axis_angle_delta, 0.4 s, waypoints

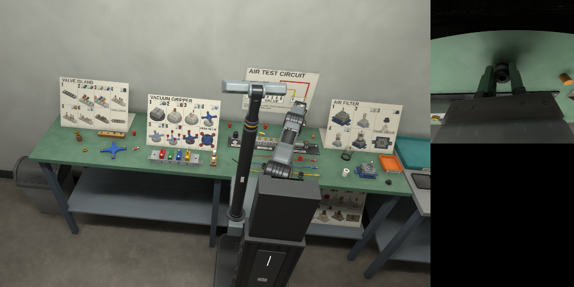R 655 -178 24, 0 0 -100, 16 -99 0, 27. Base. Camera -927 255 1323, 73 3 -68, 9 -99 5

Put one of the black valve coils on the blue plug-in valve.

position: -0.8 1.5 9.2; rotation: 0.14 -0.18 -0.97 1.3; gripper: 1.8
base: 0.0 0.0 0.0
